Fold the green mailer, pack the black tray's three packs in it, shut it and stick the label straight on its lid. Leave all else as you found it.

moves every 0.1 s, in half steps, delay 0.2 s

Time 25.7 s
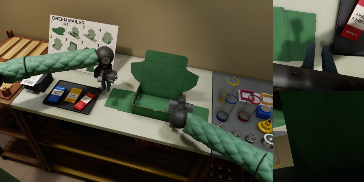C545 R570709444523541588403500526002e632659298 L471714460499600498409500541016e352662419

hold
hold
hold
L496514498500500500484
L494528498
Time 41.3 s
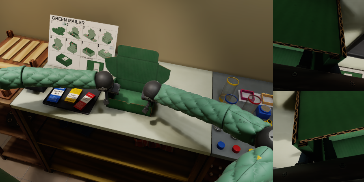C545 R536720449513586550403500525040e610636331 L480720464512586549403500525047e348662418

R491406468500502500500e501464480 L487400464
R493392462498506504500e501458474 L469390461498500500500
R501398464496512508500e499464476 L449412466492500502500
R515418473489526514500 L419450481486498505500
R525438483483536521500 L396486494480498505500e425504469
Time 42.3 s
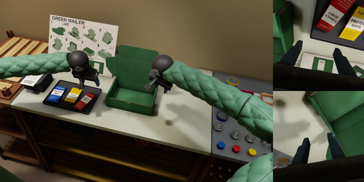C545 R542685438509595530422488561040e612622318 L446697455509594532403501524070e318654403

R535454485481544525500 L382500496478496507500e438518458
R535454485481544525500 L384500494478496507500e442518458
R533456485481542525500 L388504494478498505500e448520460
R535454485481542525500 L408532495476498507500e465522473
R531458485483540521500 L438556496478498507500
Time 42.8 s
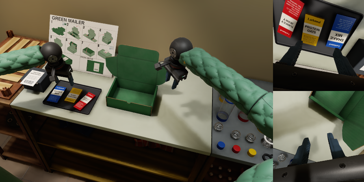C545 R551673434494599512456487589040e614622315 L414697454503599513402501521070e299659389

R522474491490524512500 L470544499486498505500
R510490496496508506500
L502498496
hold
R500498496
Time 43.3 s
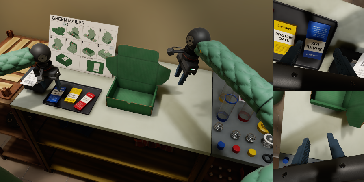C545 R557666433483598504479492598040e615622313 L402706454500600500402500520070e296662387

hold
R502500498 L504498498
R504500496 L506496498
hold
hold
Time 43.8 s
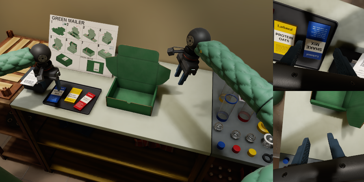C545 R557666432483598504479492598040e615622313 L403706454500600500402500520070e296662387

hold
L506528510500500500503
L511558520
L511562516
L504544506
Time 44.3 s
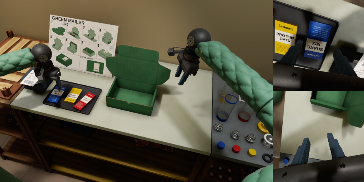C545 R557666432483598504479492598040e615622313 L404710455500600500402500520073e297664389

L502532498e510508510
L500524496
L500512496
hold
L502506498
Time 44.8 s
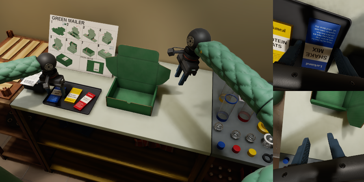C545 R557666432483598504479492598040e615622313 L404721457500600500402500520073e298666389

hold
L502504498500500498497
L502498498500500498496
L502494498
L500494498498500498497
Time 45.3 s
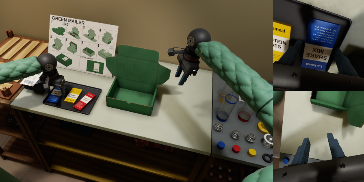C545 R557666432483598504479492598040e615622313 L404721457499600501402499520071e298666389

hold
L502494498500500498497
hold
L502496498502500500497
hold
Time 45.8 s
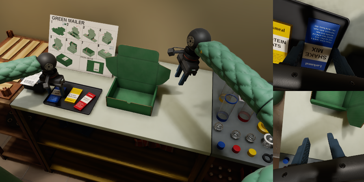C545 R557666432483598504479492598040e615622313 L405720457500600500402500520063e298666389

L500496498500500500497
hold
hold
L502486496
L502468496
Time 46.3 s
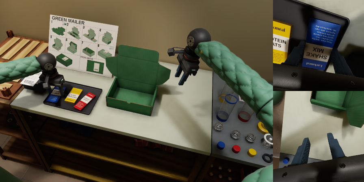C545 R557666432483598504479492598040e615622313 L405720457500600500402500520058e298666389

L504424498
L512386498500502500500e525462517
L550388494e549454536
L592422491500502502500e574460555
L624460491500502502500e595472568
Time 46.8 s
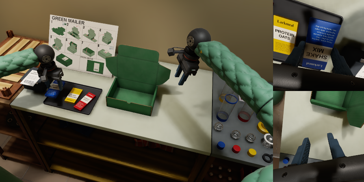C545 R557666432483598504479492598040e615622312 L406706457501600500402501520058e299661389

L634486489500502500500e605484570
L638496489e611488568
L636496487500502500500e615490564
L640496485e620490559
L640496487e624490553
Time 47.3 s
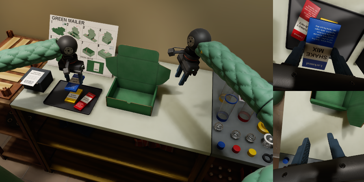C545 R557666432483598504479492598040e615622313 L440695455500600500402500522058e327652408

L636496489502502498500e626496547
L638496489e630496541
L638498489500502500500e633496535
L636498489500502500500e637498529
L638496489e641502523
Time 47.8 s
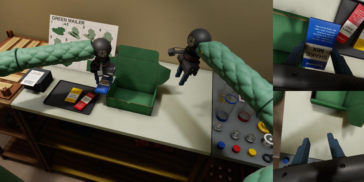C545 R557666432483598504479492598040e615622312 L475695453500600500403500523058e353649418

L630502489502502498500e635508515
L620528489e625524511
L598560492e604538508
L556598496e566558509
L518616499e530572511
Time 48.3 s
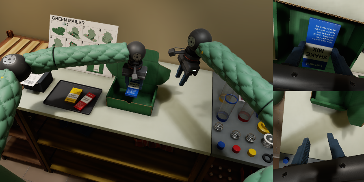C545 R558666432483598504479492598040e615622312 L511698450500600500403500525058e387648422

L496586500e510554508
L494540498
L498506498
hold
hold
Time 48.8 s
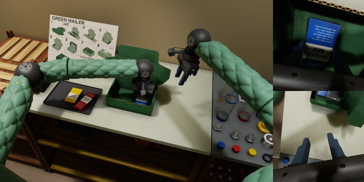C545 R557666432483598504479492598040e615622312 L519720450500600500403500525058e394659424

hold
L496498500
hold
L496496498
L492496500
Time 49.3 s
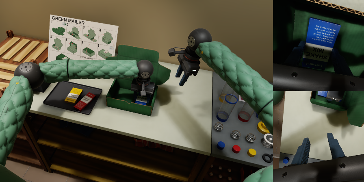C545 R558666432483598504479492598040e615622312 L519720450500600500403500525058e394659424

hold
hold
hold
L498496498500502500515
hold
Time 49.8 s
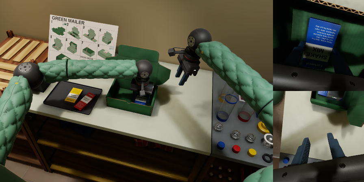C545 R558666432483598504479492598040e615622312 L518720450500600500403500525058e394659424

L498498498500500500500
hold
L496472498
L496416500
L480382501e494450492
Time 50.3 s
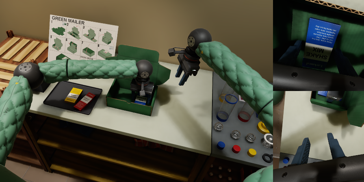C545 R558666432483598504479492598040e615622312 L518720450500600500403500526073e394659424

L444388500
L406424502
L380466505500498500500e400498494
L366490505e388508490
L360498505498498500500e385514486
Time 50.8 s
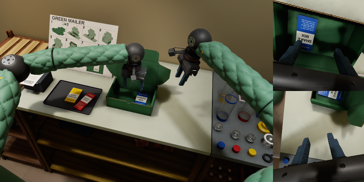C545 R557666432483598504479492598040e615622312 L504697450500600501403500525073e383649422

L364498503e385518480
L366498503e393518476
L366498503e393520470
L366498505e395518464
L364498505500498500500e394520458
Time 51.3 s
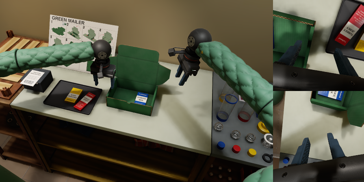C545 R558666432483598504479492598040e615622312 L467697452500600500403500524073e349650417

L364498505e402522456
L374514505500498502500e410524455
L402546502
L434556501
L470532501
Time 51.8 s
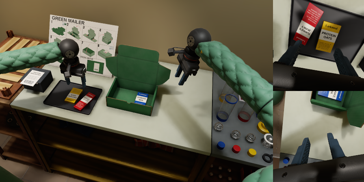C545 R557666432483598504479492598040e615622312 L432699453500600501403500523073e319654403

hold
hold
L502496496
hold
hold
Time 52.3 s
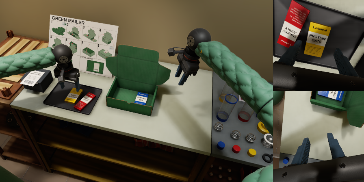C545 R557666432483598504479492598040e615622313 L426706454500600500403500523073e312659400

L504498496
L506496496
hold
hold
hold
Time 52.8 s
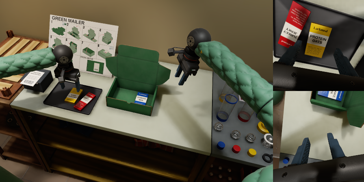C545 R557666432483598504479492598040e615622313 L427706453500600500403500523073e312659400

L502528508500504500500
L505558518500508500500
L502560512e515526513
L500546504e508516508
L500534498
L500524496
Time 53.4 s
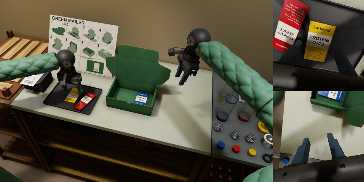C545 R557666432483598504479492598040e615622313 L428716456500600500404500527073e313662401

L500512498
hold
hold
hold
hold
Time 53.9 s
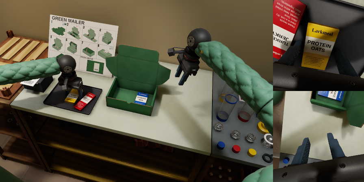C545 R557666432483598504479492598040e615622312 L427722456500600500404500526073e313664401

hold
L500496498500500500497
L500496498500500500496
hold
L500496498500500500497
hold
L500496498500500500497
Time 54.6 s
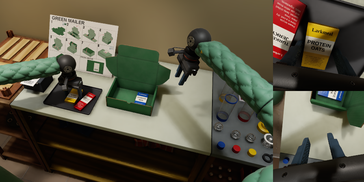C545 R557666432483598504479492598040e615622312 L427722456500600500404500526066e313664401

hold
L500498498500500500497
hold
L500498498500500500497
L500496498
